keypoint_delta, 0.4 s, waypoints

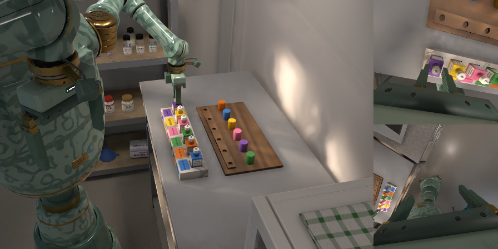R -187 379 476, 0 100 0, -54 0 -84, 110. L -38 780 1253, 0 100 -1, 22 -1 -98, 31. Base. Camera 879, 0 59 81, 100 0 0

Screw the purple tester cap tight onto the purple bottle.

R500500500 L533458471511499488487500508 B500500500
